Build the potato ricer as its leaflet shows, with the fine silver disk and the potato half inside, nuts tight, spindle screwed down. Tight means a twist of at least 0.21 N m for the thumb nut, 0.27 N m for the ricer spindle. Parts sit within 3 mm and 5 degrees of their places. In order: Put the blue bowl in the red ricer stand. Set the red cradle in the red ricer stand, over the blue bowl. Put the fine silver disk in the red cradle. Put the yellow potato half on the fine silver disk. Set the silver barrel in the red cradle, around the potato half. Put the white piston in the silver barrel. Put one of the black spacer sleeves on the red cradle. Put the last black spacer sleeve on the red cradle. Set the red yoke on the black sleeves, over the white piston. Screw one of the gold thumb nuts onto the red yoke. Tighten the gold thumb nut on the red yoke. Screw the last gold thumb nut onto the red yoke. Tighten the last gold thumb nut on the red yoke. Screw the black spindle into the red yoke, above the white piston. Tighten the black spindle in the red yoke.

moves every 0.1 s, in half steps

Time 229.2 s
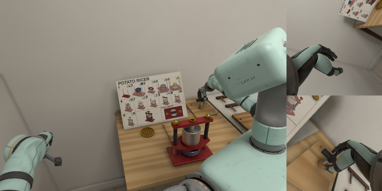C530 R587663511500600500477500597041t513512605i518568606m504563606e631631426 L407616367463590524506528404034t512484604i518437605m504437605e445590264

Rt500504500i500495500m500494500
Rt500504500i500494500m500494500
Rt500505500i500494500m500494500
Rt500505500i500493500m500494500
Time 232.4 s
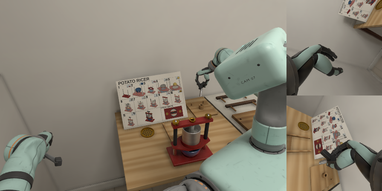C530 R573619479502600501415501552014t513522604i518550605m504549606e641615430 L407616367463590524506528404034t512484604i518437605m504437605e445590264

R465456411498462499500e498484506
R464460408498462499500
R463462406498462499500
R463466406498462501500
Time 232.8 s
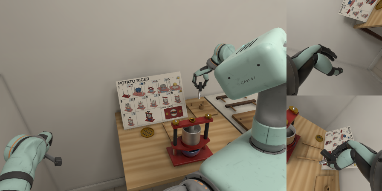C530 R565611459503600502403502526014t513522604i518550605m504549606e641610431 L407616367463590524506528404034t512484604i518437605m504437605e445590265

R463468406496460501500e475484514
R463472404496458499500e466486515
R461476403498456499500e462486516
R461480403500452500500e454490516
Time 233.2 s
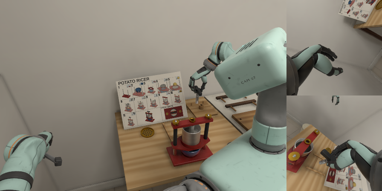C530 R557605438503600503400503494014t513522604i518550605m504549606e635606434 L407616367463590524506528404034t512484604i518437605m504437605e445590265

R461486403498448499500e443496517 Le499510502
R465496411498444499500
R472508425498442499500
R481516449500444500500
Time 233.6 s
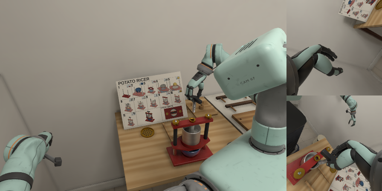C530 R549605419503600504411504454014t513522604i518550605m504549606e623606437 L407617367463590524506528404034t512484604i518437605m504437605e445591265

R490520470499452502500
R498512485498472501500
hold
R502498499
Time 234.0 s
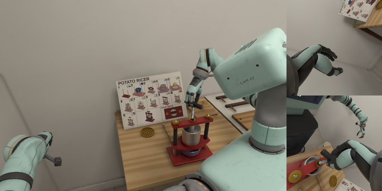C530 R547608415501600504424504435014t513522604i518550605m504549606e619609437 L407616367463590524506528404034t512484604i518437605m504437605e445591265

R502498499
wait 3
R504498499
hold
hold
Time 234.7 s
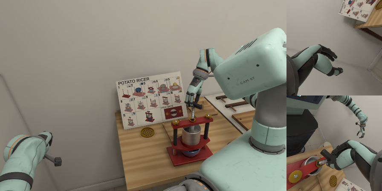C530 R548608415501600504424504435014t513522604i518550605m504549606e619609437 L407616367463590524506528404034t512484604i518437605m504437605e445591265

hold
R504502499501500502500e497514497
R506508500503500505500
R504508499
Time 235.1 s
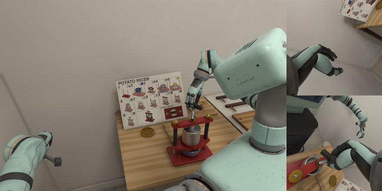C530 R548609415499600505424503435014t513522604i518550605m504549606e619612436 L407617367463590524506528404034t512484604i518437605m504437605e445591265

R504508499
R503508497
R503508497
R502508499
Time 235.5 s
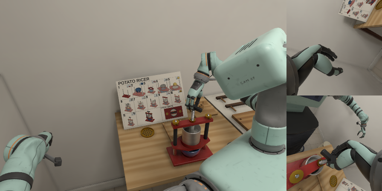C530 R548612415499600505424503435014t513522604i518550605m504549606e619614436 L407616367463590524506528404034t512484604i518437605m504437605e445591265

R502506501
hold
R504498499
hold
hold
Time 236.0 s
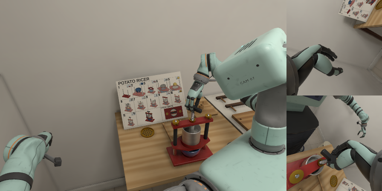C530 R548613415499600505424503435014t513522604i518550605m504549606e620615435 L407617367463590524506528404034t512484604i518437605m504437605e445591265

R502500501500538500500
R502500501500578500500e530496496
R502498501500590500500
R501498502499592502500e530466503
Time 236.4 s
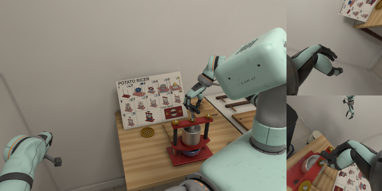C530 R548613415503600505401503485014t511522604i518549605m504549606e625612435 L407616367463590524506528404034t512484604i518437605m504437605e445591265

R501500502499592502500
R501500502500590500500e514426510
R504498501502590501500t505517495e495414511
R504498501501586502500
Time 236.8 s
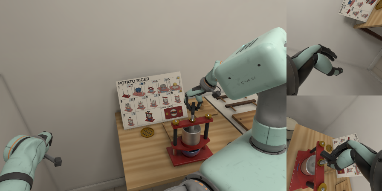C530 R547613416505600503414503551014t511522604i518549605m504549606e627596437 L407617367463590524506528404034t512484604i518437605m504437605e445591265

R504498501501552502500
R504498501499518502500
hold
R504498499500500500500
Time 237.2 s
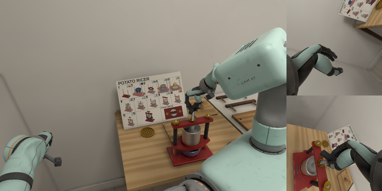C530 R547613416504600502423502564014t512522604i518549605m504549606e626589438 L407616367463590524506528404034t512484604i518437605m504437605e445591265

hold
Rt503513497i499493498m500494498
R504498499499504502500t501504499i500498499m500498499
R504498499499508502500t500499500i500501500m500501500
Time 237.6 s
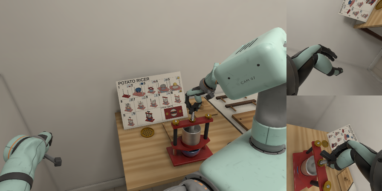C530 R547613416504600501424502566015t512522604i518550605m504550606e626588438 L407616367463590524506528404034t512484604i518437605m504437605e445591265

R504496499499510502500t500499500i500501500m500501500
R505496497499512504500t500498500i500502500m500501500
R507496498499510504500t500498500i500502500m500502500
R506496500499510504500t501495500i500507500m500507499
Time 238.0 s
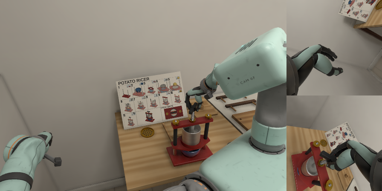C530 R548613416502600500430501571021t511520604i519553605m504553607e626586438 L407617367463590524506528404034t512484604i518437605m504437605e445591265

R504496499499510504500t501490500i500514500m500516498
R499496498499508504500t501486500i499518500m500516498
R471498498499500502500t501483500i499518500m500517499
R444498500500492500500t500483500i499517500m500517500e435522510
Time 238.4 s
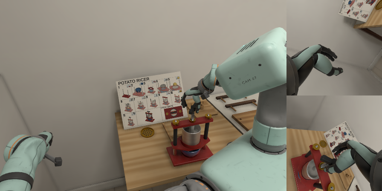C530 R543613416500600500432500573057t513504605i518573605m503573605e623585438 L407616367463590524506528404034t512484604i518437605m504437605e445591265

R441500510500488500500t500486500m500515501
R452500522502486501500t500493500i500508500m500509500
R466498530501486502500t502500500
R479500536499486502500t502504501i500502500
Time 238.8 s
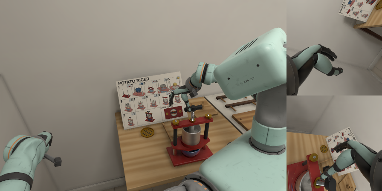C530 R533613421500600500425501566080t513490603i518584605m503584605e614592439 L407616367463590524506528404034t512484604i518437605m504437605e445591265

R495500540501486502500t501505502
R509500540501486502500t500505502e520540495
R526500532502488501500t498506502e533534495
R540500522502488501500t496505501e542524493
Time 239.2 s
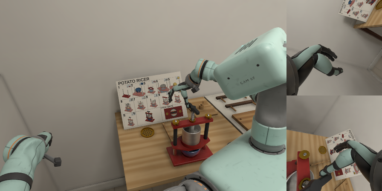C530 R535614428500600500418500558076t517495605i518584605m503584605e618599439 L406617367464590524506528404034t512484604i518437605m504437605e445591265

R545500503500486500500t494503500
R546498486500484500500t494500499
R540498470500486500500t494496499
R529498458500486500500t495493498
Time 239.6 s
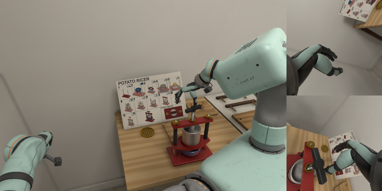C530 R544614425500600500413499549071t510500606i518584605m503584605e628601437 L407616367463590524506528404034t512484604i518437605m504437605e445591265

R512498451500486500500t498491498
R496498449498486499500t501492498e478502504
R478498452498486499500t503492499e458504507
R465500461500488500500t505494499e448504508
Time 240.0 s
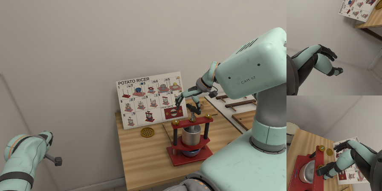C530 R541614415500600500408500539080t506491603i518584605m503584605e624601438 L407616367463590524506528404034t512484604i518437605m504437605e445591265

R459498478500488500500t507497500e446510505
R454498493500486500500t508501501
R459500511500488500500t507504502
R468500526499488502500t505506502
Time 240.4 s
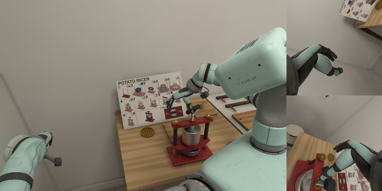C530 R532614415501600500404501529080t515487602i518584605m503584605e614603438 L407616367463590524506528404034t512484604i518437605m504437605e445591265

R481500536499486502500t503508503
R499500541500486500500t500508503
R517500536502488501500t497508502e516526494
R531500530501488502500t495506502
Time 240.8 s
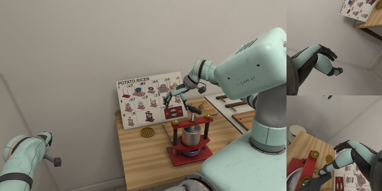C530 R532615422500600500402500520076t520496605i518584605m503584605e614609437 L406617367464590524506528404034t512484604i518437605m504437605e445591265

R541498518499486502500t493503501
R548498501500486500500t492500500
R549498483502486501500t492496499
R542500469500486500500t493493498
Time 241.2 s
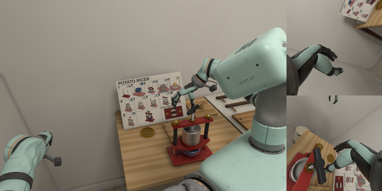C530 R541615422499600500400499509070t510501606i518584605m503584605e624611436 L407617367464590524506528404034t512484604i518437605m504437605e445591265

R527500456499486498500t497491498e509504498
R513498448501486498500t500491498
R496498449500486500500t503492498
R480498453498486499500t506494499
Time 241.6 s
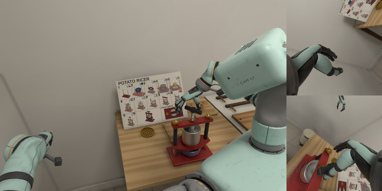C530 R542615412500600500400500498080t506491603i518584605m503584605e624611436 L407616367463590524506528404034t512484604i518437605m504437605e445591265

R467498463498488499500t508497500
R459498478500488500500t508500501
R457498496499486502500t507504502
R461500514499486502500t505506502e458522494
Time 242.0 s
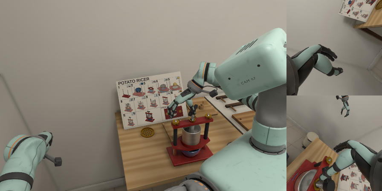C530 R533615409500600500401500487080t515486602i518584605m503584605e613611437 L407616367463590524506528404034t512484604i518437605m504437605e445591265

R471500527499488502500t502508502e471522494
R486500535499488502500t499509502e487518494
R503500538502486501500t496508502e503514497
R520498539502486501500
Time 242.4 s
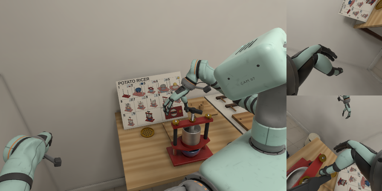C530 R531616416500600500403500478075t519497605i518584605m503584605e610615436 L406617367464590524506528404034t512484604i518437605m504437605e445591265

R535498529500486500500t493502501
R546498515500486500500t493499500
R551500498502486501500t493496499
R551500483502486501500t495493498
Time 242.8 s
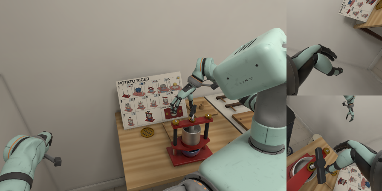C530 R540616418500600501405500467071t510501606i518584605m503584605e618616435 L406617367464590524506528404034t512484604i518437605m504437605e445591265

R540498468500486500500t498491498e524506495
R530498454498488499500t501491498e509506496
R512498449498488499500t504492498
R496498449498486499500t506495499
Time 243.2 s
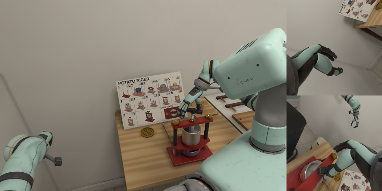C530 R544616409499600500409500458080t506490603i518584605m503584605e621617435 L407616367463590524506528404034t512484604i518437605m504437605e445591265

R480498455500486500500t508498500
R468498466500488500500t508501501
R461500483500488500500t507504502
R459500499500486500500t504507502e449510498
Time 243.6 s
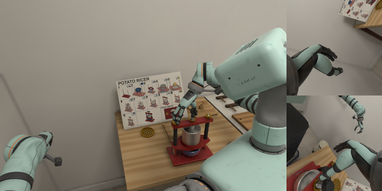C530 R537617403500600500414500449080t516486602i518584605m503584605e612616436 L407616367463590524506528404034t512484604i518437605m504437605e445591265

R465500515500486500500t501509503e457510496
R475500528499488502500t498509503e474506497
R491498539499488502500t496508502e492504498
R509498542500486500500t494505501e504502499
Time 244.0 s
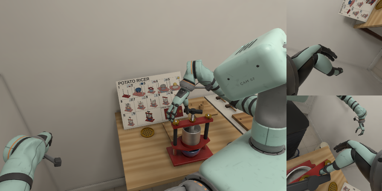C530 R532617410500600499420500440074t519497606i518584605m503584605e606617435 L406616367463590524506528404034t512484604i518437605m504437605e445591265

R527500537502486501500t492502500
R538500528502486501500t493498499
R548498514500486500500t494495499
R552498498500486500500t496492498
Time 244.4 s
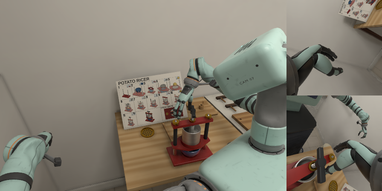C530 R540617414500600500427500432071t509500606i518584605m503584605e612617435 L406617367464590524506528404034t512484604i518437605m504437605e445591265

R549498481500486500500t499491498
R542498470500488500500t502492498
R528498477t505493499
Rt506495499
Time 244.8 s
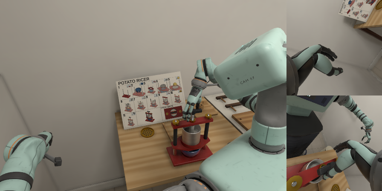C530 R547617410500600500432500427080t507491603i518584605m503584605e619617435 L407616367463590524506528404034t512484604i518437605m504437605e445591264

Rt507498500
Rt507500501
R502498499500498500500t505503501i500497500m500497500
R506498502t503504502i500492500m500491500
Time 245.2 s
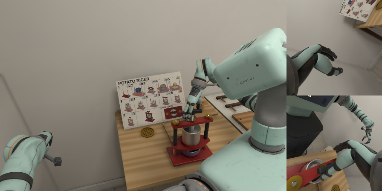C530 R547617410500600500433500426080t511489603i518582606m503583605e619616435 L407617367464590524506528404034t512484604i518437605m504437605e445591265

R507498506500496500500t502500500i500489500m500488500
R507498506500496500500t501502501i500496500m500497500
R506498508500496500500t501506502i500502500m500503500
R506498508500496500500t500517503i500496500m500499500e496506499
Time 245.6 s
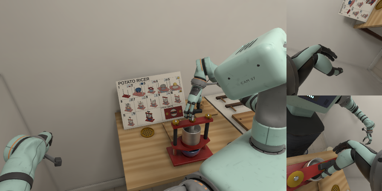C530 R548617412500600500435500424070t513494605i518577606m503578605e619616435 L407616367463590524506528404034t512484604i518437605m504437605e445591265

R506498508500496500500t500501500i500499500
R506498508500494500500t500502499i500497500m500495500
R508496509500494500500t500503498i500497499m500496500
R508496509500496500500t500509499m500497500
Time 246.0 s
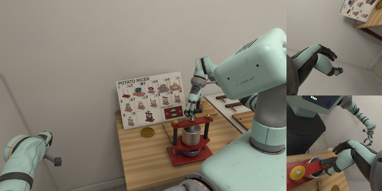C530 R549617414500600500438500421057t513502605i517572605m504572605e619616435 L407616367463590524506528404034t512484604i518437605m504437605e445591265

R507498506500496500500t500503500i500498500m500497500
R505498504t500510500i500492500m500495499
Rt500501500i500499500m499500500
Rt500508500i500496500m500499500
Rt500499500i500504500m500502501
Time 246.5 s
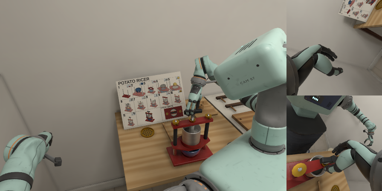C530 R549617415500600500439500421047t513509605i517567605m503570605e619616435 L407616367463590524506528404034t512484604i518437605m504437605e445591265

R502498499499504502500
R501498498500530500500m500501500
R501498496500556500500
R503498497502566501500e529510492
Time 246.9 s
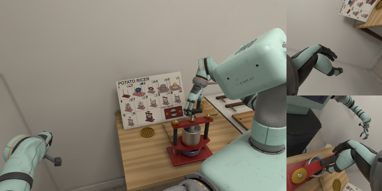C530 R549618415500600500423500436049t513508605i517570605m503570605e623617434 L407617367464590524506528404034t512484604i518437605m504437605e445591265

R502496499502566501500
R501496498499564502500
R501498498499562502500e526488497
R501498498500560500500
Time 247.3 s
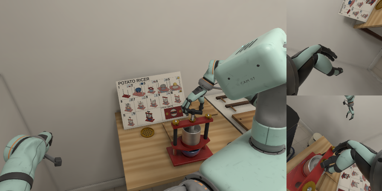C530 R548618415500600500402500481050t512508605i517570605m504571605e629615434 L407616367463590524506528404034t512484604i518437605m504437605e445591265

R501496498500558500500
R500496500499554502500t502501500e507470506
R500498500499552502500t504501500m499498500
R502496501500550500500
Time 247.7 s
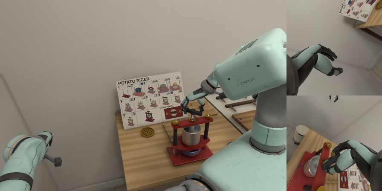C530 R548618414500600500403500523052t508507604i517570605m505572605e631608435 L407617367463590524506528404034t512484604i518437605m504437605e445591265

R502496501500546500500t507502500e491460508
R502496501500540500500t508503500m498497500
R502496501500534500500t510503500
R504496501500520500500t511503500
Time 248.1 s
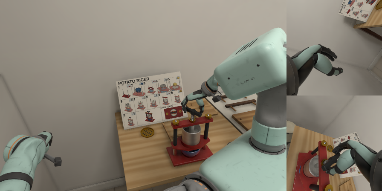C530 R547618415500600500413500549052t505506603i517570605m507572606e630599437 L407616367463590524506528404034t512484604i518437605m504437605e445591265

Rt514504500m496496499
R504496501500506500500t516505501
Rt517505501m495495499
Rt518505501m494495499
R504496501500504500500t520502501i500504500m494498500
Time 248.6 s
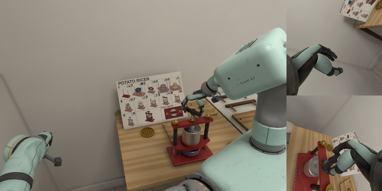C530 R547618415500600500414500551052t505506604i518570605m507572605e630599437 L407616367463590524506528404034t512484604i518437605m504437605e445591265

R504496501500494500500t522500501i500505500m493500500
R504496499500484500500t523500500m492501499
R504498499500476500500t523500500m492501499
R504498499500472500500t522500499m493501499e504532495
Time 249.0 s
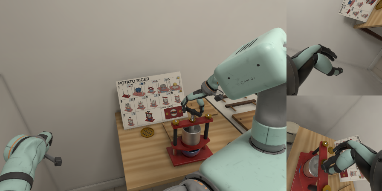C530 R548618415500600500407500536056t512505605i518575605m503573605e631603436 L407616367463590524506528404034t512484604i518437605m504437605e445591265

R505496497500472500500m494502500
R505496497502472501500t516500499
R503498497502480501500t512500499m498502500
R501498496500490500500t507500499
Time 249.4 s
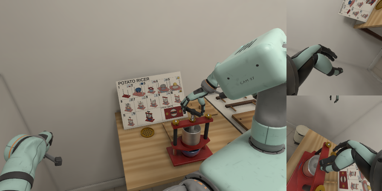C530 R548618415499600500401499515059t524503604i518575605m498575605e632609435 L407616367463590524506528404034t512484604i518437605m504437605e445591265

Rt503500500m501502500
R502498494500500500500t501500500m503501500
Rt499501500m504500500
Rt497502500m504500500
